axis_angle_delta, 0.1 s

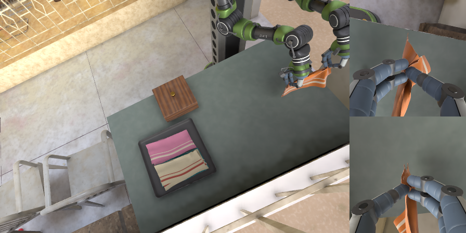R 561 -75 180, 0 0 -100, -100 5 0, 0, tips 0 -6 142, 12 8 144, -12 7 145. L 564 121 180, -1 -1 -100, 100 9 -1, 0, tips 0 6 142, 12 -7 145, -12 -7 144. Base. Camera 884 -607 1081, -43 -2 -90, 39 90 -20

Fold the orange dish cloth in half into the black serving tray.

right position: 0.2 0.0 0.0; rotation: 0.05 -0.97 -0.25 0.2; thumb: 0.0 1.4 -0.7; index: 0.0 -1.0 -0.5; middle: 0.0 -1.2 -0.5
left position: 0.3 0.0 0.0; rotation: -0.10 -0.99 -0.07 0.2; thumb: 0.0 -1.2 -0.6; index: 0.0 1.1 -0.5; middle: 0.0 1.0 -0.5
base: 0.0 0.0 0.0
